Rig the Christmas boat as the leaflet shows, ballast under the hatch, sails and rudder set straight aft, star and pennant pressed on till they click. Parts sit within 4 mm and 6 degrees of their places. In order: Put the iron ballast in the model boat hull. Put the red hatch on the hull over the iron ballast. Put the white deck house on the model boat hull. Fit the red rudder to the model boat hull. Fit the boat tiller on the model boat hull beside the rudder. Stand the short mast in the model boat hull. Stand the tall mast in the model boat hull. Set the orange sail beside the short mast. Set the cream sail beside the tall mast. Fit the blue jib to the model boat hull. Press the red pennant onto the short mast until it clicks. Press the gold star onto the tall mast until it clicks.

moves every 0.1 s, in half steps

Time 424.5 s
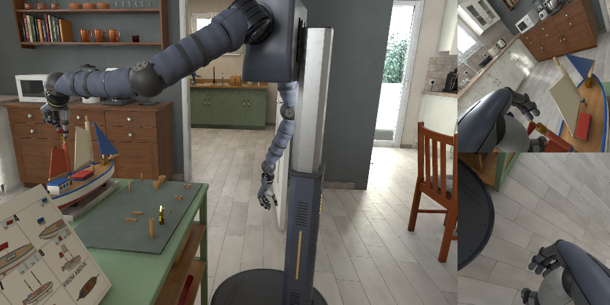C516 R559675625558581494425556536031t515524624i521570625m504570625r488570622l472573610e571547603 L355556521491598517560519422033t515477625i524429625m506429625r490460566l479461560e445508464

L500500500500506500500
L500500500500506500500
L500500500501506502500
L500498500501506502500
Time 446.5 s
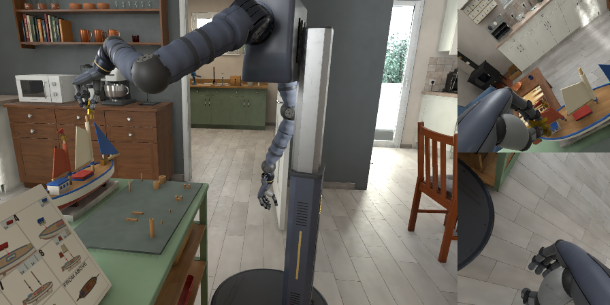C516 R559675625558581494425556536031t515524624i521570625m504570625r488570622l472573610e571547603 L378532521494600502599506489000t516461624i525447625m508445625r490457556l478458551e449504451

L404488557501498502500
L403496559
L404500560500496503500
L411500562501496504500e461476599
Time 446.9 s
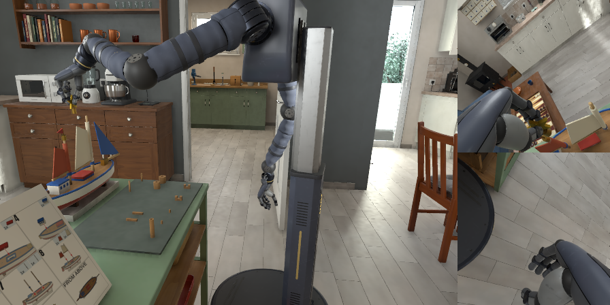C516 R559675625558581494425556536031t515524624i521570625m504570625r488570622l472573610e571547603 L358530533494600502599506491000t516461624i525447625m508445625r490457556l478458551e439503472

L444502576501494504500e473478591
L480502588502490506500e485488581
L526502586504490505500
L554504572504490505500
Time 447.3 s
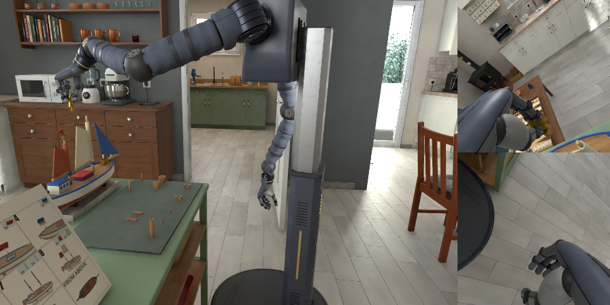C516 R559675625558581494425556536031t515524624i521570625m504570625r488570622l472573610e571547603 L352530551492600504600508496000t516461624i525447625m508445625r490457556l478458551e435500489

L549514548
L528524524501496502500
L509520508
Lt509462478m497519488
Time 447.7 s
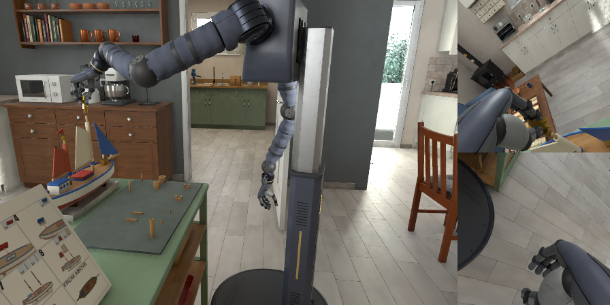C516 R559675625558581494425556536031t515524624i521570625m504570625r488570622l472573610e571547603 L359534558490599505600510500000t516461624i525447625m508445625r490457556l478458551e437504492

hold
hold
hold
hold
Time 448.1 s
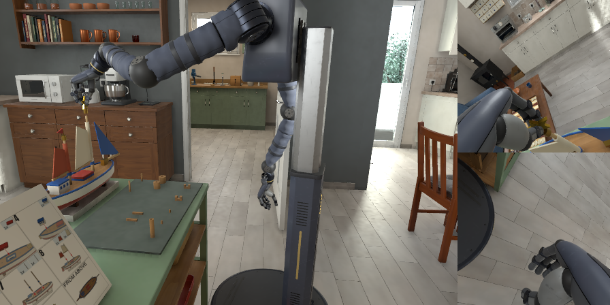C516 R559675625558581494425556536031t515524624i521570625m504570625r488570622l472573610e571547603 L359534558491599505600509500000t516461624i525447626m506446625r490457556l478458551e437504492

L500502497500502500500
L500504497502506499500
L502506499503506500500
L500506500503506500500
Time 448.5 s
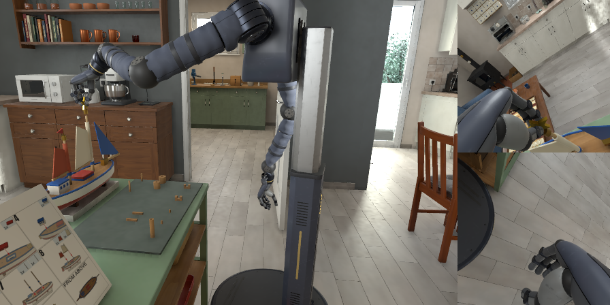C516 R559675625558581494425556536031t515524624i521570625m504570625r488570622l472573610e571547603 L359535558491599506600509497000t516461624i525447626m506446625r490457556l478458551e437504490

L500508500502506499500
L500508500t507462478i494521489m499518489
L500510500500502500500
L500514500
